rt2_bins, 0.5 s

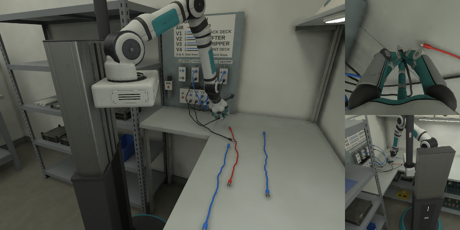R 540 384 72, 37 38 -85, -59 -61 -53, 11, tips 0 -12 146, 11 -4 145, 10 10 146, -9 10 146, -11 -4 145. Base. Camera 224 -713 530, 1 93 -37, 100 -2 -2

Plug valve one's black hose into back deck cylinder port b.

0 128 128 128 128 128 128 255 128 129 128 128 128 128 128 128 128 128 128 128 129 129 128 128 128 128
